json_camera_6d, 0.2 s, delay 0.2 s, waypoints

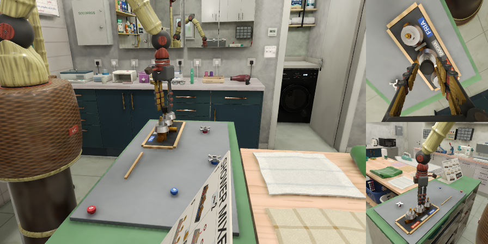R -81 -71 1058, 3 94 33, -78 -18 59, 44. Base. Camera 1307, -2 -94 -33
{"arm": {"position": [-0.081, -0.071, 1.058], "rotation": [-0.620, 0.272, -0.735, -0.784, -0.181, 0.594], "gripper": 0.044}, "base": [0.000, 0.000, 0.000]}

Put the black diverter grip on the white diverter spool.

{"arm": {"position": [-0.083, -0.090, 1.050], "rotation": [-0.624, 0.270, -0.733, -0.781, -0.184, 0.597], "gripper": 0.013}, "base": [0.000, 0.000, 0.001]}
